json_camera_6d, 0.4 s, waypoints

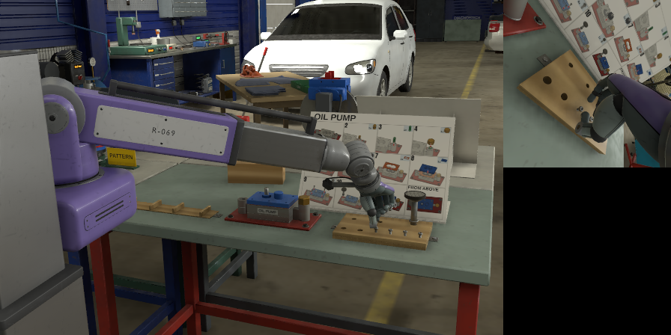R 318 145 1415, 26 95 17, 37 -26 89, 8, tips 17 29 104, 18 67 105, 6 36 87, -9 31 79, -18 32 70. Base. Camera 563, -3 -96 -27
{"arm": {"position": [0.318, 0.145, 1.415], "rotation": [-0.891, 0.164, 0.423, 0.375, -0.258, 0.890], "gripper": 0.008, "thumb": [0.017, 0.029, 0.104], "index": [0.018, 0.067, 0.105], "middle": [0.006, 0.036, 0.087], "ring": [-0.009, 0.031, 0.079], "little": [-0.018, 0.032, 0.070]}, "base": [0.000, 0.000, 0.000]}

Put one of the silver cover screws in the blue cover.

{"arm": {"position": [0.319, 0.158, 1.419], "rotation": [-0.890, 0.171, 0.423, 0.375, -0.253, 0.892], "gripper": 0.002, "thumb": [0.017, 0.034, 0.104], "index": [0.018, 0.062, 0.105], "middle": [0.006, 0.036, 0.087], "ring": [-0.009, 0.031, 0.078], "little": [-0.018, 0.032, 0.071]}, "base": [0.000, 0.000, 0.000]}
